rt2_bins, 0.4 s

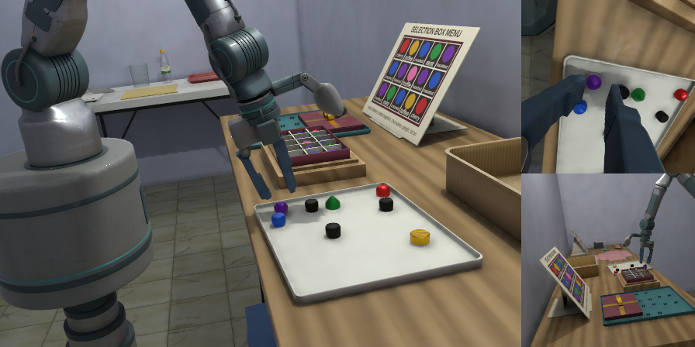R 370 -359 57, 23 -7 -97, 92 -32 24, 32. Base. Camera -7 -1086 376, 39 86 -33, 89 -44 -11

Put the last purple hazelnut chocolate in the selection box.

0 127 128 126 128 129 128 165 128 128 128
